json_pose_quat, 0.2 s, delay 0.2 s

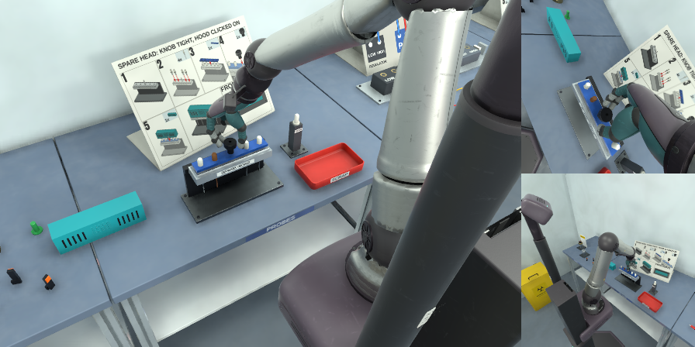R 499 80 1033, -14 -9 -99, 82 55 -17, 38, tips 15 20 124, 24 73 126, 7 74 126, -10 40 66, -21 39 59. Base. Camera -160 380 1657, 61 -35 -71, -49 -87 1
{"arm": {"position": [0.499, 0.080, 1.033], "rotation": [0.041, -0.467, -0.880, 0.075], "gripper": 0.038, "thumb": [0.015, 0.020, 0.124], "index": [0.024, 0.073, 0.126], "middle": [0.007, 0.074, 0.126], "ring": [-0.010, 0.040, 0.066], "little": [-0.021, 0.039, 0.059]}, "base": [0.000, 0.000, 0.000]}

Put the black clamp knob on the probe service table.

{"arm": {"position": [0.499, 0.080, 1.036], "rotation": [0.061, -0.745, -0.663, 0.052], "middle": [0.007, 0.073, 0.126], "ring": [-0.010, 0.040, 0.065]}}
